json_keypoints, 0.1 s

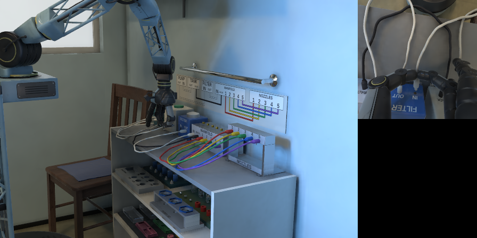R 645 -105 64, -1 0 -100, -1 100 0, 0, tips 0 -12 159, 30 95 176, 0 8 161, -30 95 176. Camera -270 -1702 491, 52 83 -21, 85 -53 0
{"arm": {"points": [646.5, -104.6, 183.8, 645.4, -114.6, 63.8, 645.2, -94.6, 63.8], "thumb": [0.0, -11.8, 158.9], "index": [30.3, 94.8, 176.5], "middle": [0.0, 8.2, 160.9], "ring": [-30.3, 94.5, 176.1]}}

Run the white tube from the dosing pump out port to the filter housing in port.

{"arm": {"points": [659.2, -104.9, 165.6, 658.9, -115.4, 45.7, 658.7, -95.4, 45.6], "thumb": [0.0, 7.8, 144.2], "index": [30.3, 94.7, 176.5], "middle": [0.0, -21.6, 137.4], "ring": [-30.3, 94.4, 175.9]}}
